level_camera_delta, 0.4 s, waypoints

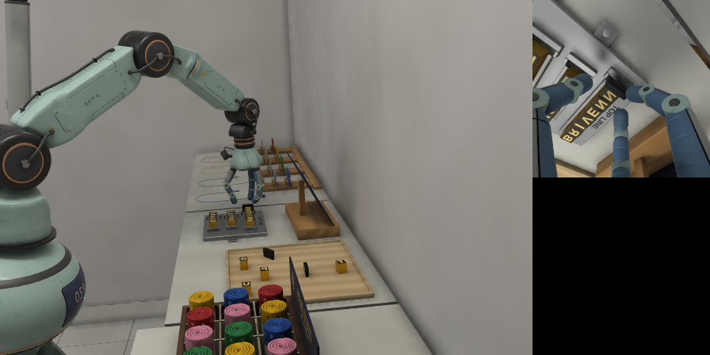R -80 464 1551, 0 100 2, 96 -1 28, 37, tips 0 -43 146, 13 8 147, -20 11 147. Base. Camera 1326, -2 25 97, 100 6 0

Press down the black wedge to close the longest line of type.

R494500506498462500499t500500500i500500501m500500500 B500500500
